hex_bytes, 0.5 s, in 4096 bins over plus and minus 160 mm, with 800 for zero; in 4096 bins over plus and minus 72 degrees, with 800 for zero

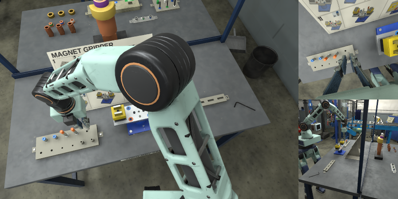R -264 707 253, -1 100 1, 97 0 23, 15. Base. Camera 824, 0 89 46, 100 0 0

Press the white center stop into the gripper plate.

5F4D44581800800800EF2800800800
